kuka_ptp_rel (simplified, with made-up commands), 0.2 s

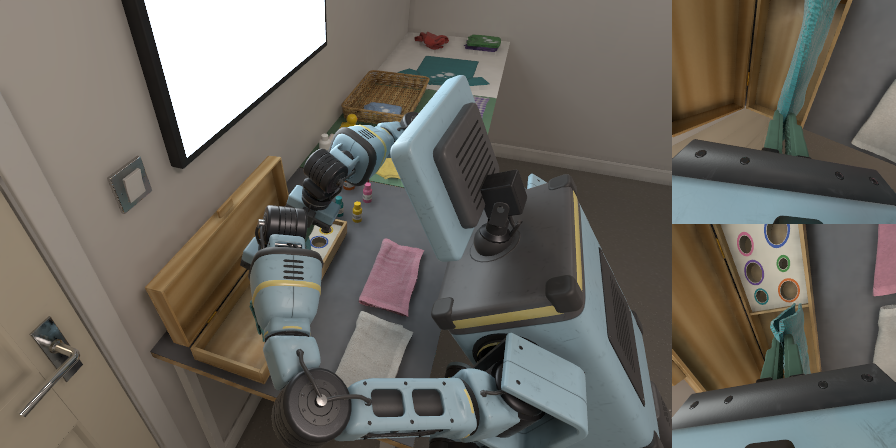R joints 151 13 -92 83 -83 90 -19, 575 -13 197, 32 1 -95, -95 0 -32, 4. L joints 144 36 -83 97 90 -97 -29, 580 175 198, 33 0 -95, -94 -2 -33, 6. Torso joints 260. Base. Camera 205 697 899, 28 -71 -64, -93 -36 -2

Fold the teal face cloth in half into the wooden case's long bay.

R: PTP_REL {A1 -0.86, A2 -4.07, A3 -1.00, A4 -6.18, A5 -3.48, A6 -2.37, A7 -2.04}
R: GRIP(1.6)
L: PTP_REL {A1 -0.67, A2 1.49, A3 -0.76, A4 -2.35, A5 -3.98, A6 3.34, A7 -4.21}
L: GRIP(7.2)
